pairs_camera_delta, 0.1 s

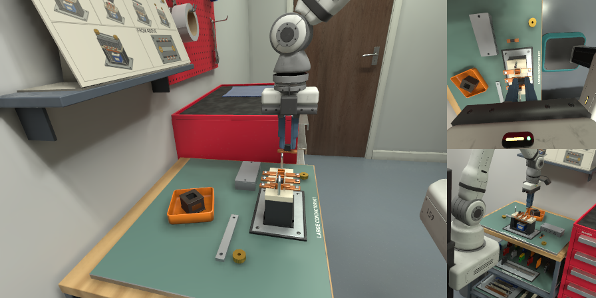R 146 -14 544, 7 91 40, 96 4 -27, 13. Base. Camera 1199, -7 -91 -40

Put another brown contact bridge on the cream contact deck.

position x=-16 y=+36 z=-9 rotation rx=-0.3 ry=-0.1 rz=+0.3 grip=-13 | base forward=+0 left=+0 turn_left=+0.0
